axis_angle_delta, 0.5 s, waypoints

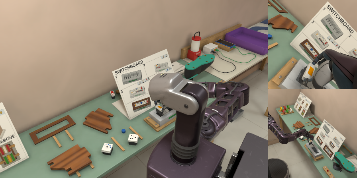R 385 -452 889, 0 0 -100, 96 -27 0, 26, tips 12 13 104, 12 65 105, 5 38 53, -8 36 47, -18 35 43. Base. Camera -79 358 1713, 49 -63 -60, -80 -61 -2

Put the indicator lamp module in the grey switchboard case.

position: 0.0 -0.1 -2.3; rotation: 0.06 -0.05 1.00 0.5; gripper: 1.1; thumb: 0.1 1.4 -0.2; index: 0.1 -1.3 -0.2; middle: 0.0 0.0 0.0; ring: 0.0 0.0 0.0; little: 0.0 0.0 0.0
base: 0.0 0.0 0.0
